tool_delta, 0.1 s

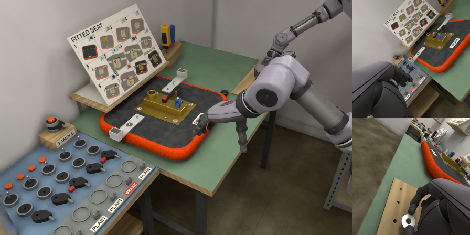R 399 877 1343, -2 100 -3, -75 -3 -66, 10, tips 15 27 109, 22 60 110, 5 43 69, -11 41 61, -27 39 55. L 107 568 633, -6 100 -6, 72 0 -69, 96, tips 15 12 123, 26 -105 124, 5 -106 125, -16 -106 122, -40 -102 103. Base. Camera 893, -2 62 79, 100 3 0

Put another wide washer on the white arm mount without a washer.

R479527477500500507490t501503499i500496499m500500500r500500499l500500500 L500500500t500500500i500500500m500500500l500500500 B500500500
